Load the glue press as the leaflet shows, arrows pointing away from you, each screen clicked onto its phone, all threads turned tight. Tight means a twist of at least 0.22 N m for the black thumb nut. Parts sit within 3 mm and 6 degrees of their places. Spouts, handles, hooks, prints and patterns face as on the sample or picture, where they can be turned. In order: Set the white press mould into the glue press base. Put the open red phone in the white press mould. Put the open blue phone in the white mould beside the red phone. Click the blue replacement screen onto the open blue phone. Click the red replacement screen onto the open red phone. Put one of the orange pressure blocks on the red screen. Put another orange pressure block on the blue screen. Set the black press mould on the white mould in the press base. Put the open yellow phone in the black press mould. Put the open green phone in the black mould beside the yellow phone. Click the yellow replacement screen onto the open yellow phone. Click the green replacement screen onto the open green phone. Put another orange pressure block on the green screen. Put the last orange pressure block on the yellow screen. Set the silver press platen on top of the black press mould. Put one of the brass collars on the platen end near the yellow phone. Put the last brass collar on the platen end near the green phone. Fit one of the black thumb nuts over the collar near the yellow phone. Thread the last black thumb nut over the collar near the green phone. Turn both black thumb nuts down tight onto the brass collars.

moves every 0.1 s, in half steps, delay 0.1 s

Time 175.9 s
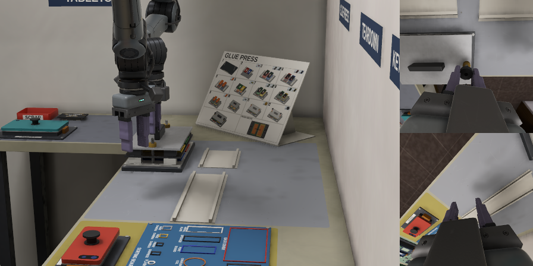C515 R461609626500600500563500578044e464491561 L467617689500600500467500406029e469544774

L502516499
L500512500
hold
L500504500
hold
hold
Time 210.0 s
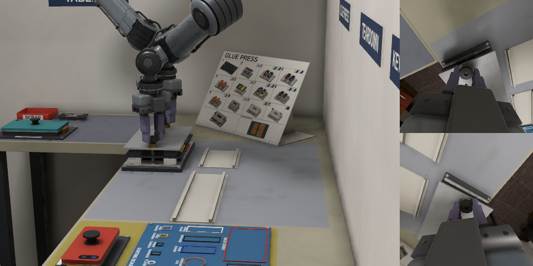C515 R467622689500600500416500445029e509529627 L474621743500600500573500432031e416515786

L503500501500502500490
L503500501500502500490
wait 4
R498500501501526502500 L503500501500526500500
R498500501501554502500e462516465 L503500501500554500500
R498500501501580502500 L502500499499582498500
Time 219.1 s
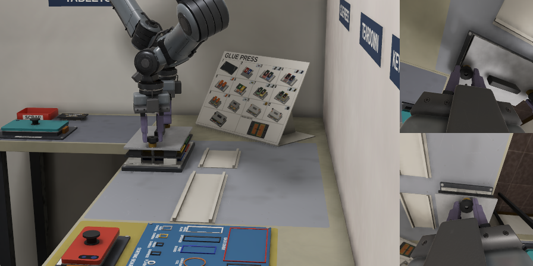C515 R467622689500600500401500484031e501532620 L475622743499600500489500401030e436519808

L500500500498604501500
L500500500498582501500
R500500500500500500500 L500500500500472500500
hold
hold
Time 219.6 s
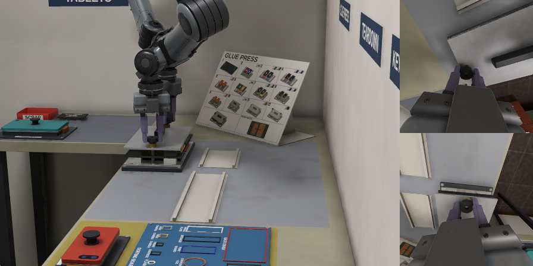C515 R467622689500600500401500484031e501532620 L475622743499600500453499412029e442519812

hold
hold
L500500500500500500500
hold
hold
hold
R500500500500500500517 L500500500500500500518
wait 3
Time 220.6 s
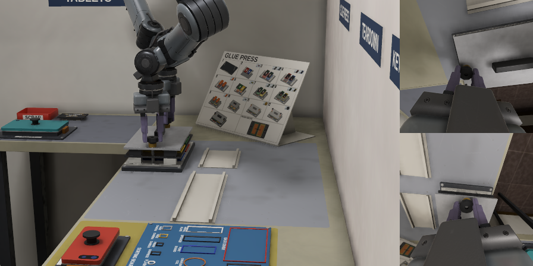C515 R467622689500600500401500485031e501532620 L475622743500600500453500412031e442520812

hold
hold
R500496500 L500496500500498500500
R500486500 L500486500500494500500
R500472500 L500472500
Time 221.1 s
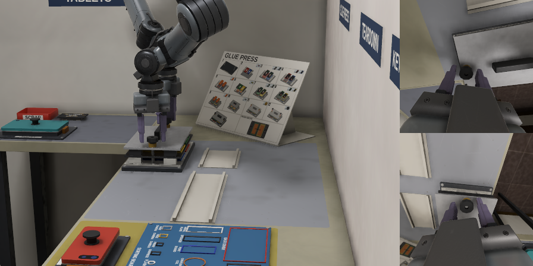C515 R467621689500600500401500484048e501532620 L475621743500600500454500411047e442519812

R498448497 L499448503
R498430489 L501430512502500499500
R498430475e504498502 L502430525
R497440466e577466533 L504440538
R499446455e613440547 L505444547
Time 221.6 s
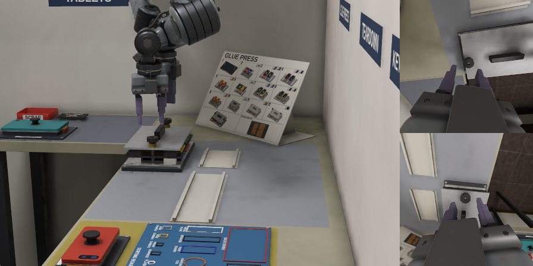C515 R466605685500600501401500485048e504530620 L475605746500600500456500410047e445511823

R496450440e599436533 L506448556
R492456438e571444520 L505454554
R493468454e548458518 L503468541e498444533
R497482473e531472518 L502482525e519468526
R499492488e515486512 Le514488514
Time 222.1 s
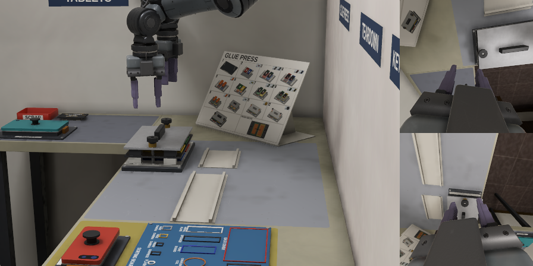C515 R465593672500600501401501485048e522517626 L476593760500600500456500410047e444495833

hold
hold
L500500500
hold
L500500500
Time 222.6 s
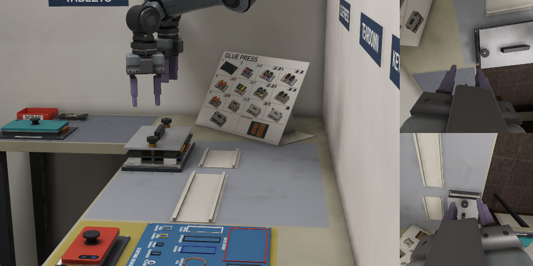C515 R465593671500600500401500485048e523516627 L476593760500600500456500410047e445495833

hold
hold
hold
hold
hold
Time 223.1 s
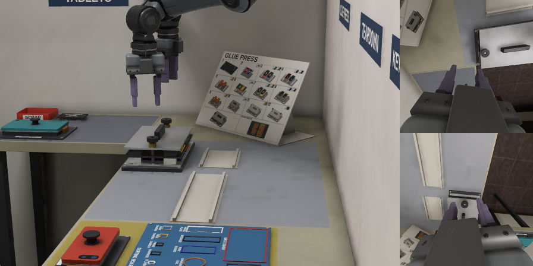C515 R465593671500600500401500485048e523516627 L476593760500600500456500410047e445495833

done
